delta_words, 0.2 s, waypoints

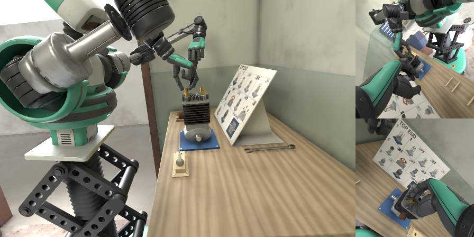R 19 129 810, 0 100 1, 99 0 11, 15, tips 13 33 123, 24 62 125, 6 63 124, -10 40 58, -22 40 53. L 77 65 1024, 0 100 -1, 34 0 94, 20, tips 15 -30 124, 24 -65 126, 7 -64 125, -10 -40 66, -21 -39 59. Base. Camera 347, -3 30 95, 100 9 0

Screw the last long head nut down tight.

R right 0 tipaway 0 open 3t502498500i500501500m500500500r500500502l501499503 L right 0t500500501i501500500m500500500r500500500l500500499 B500500500
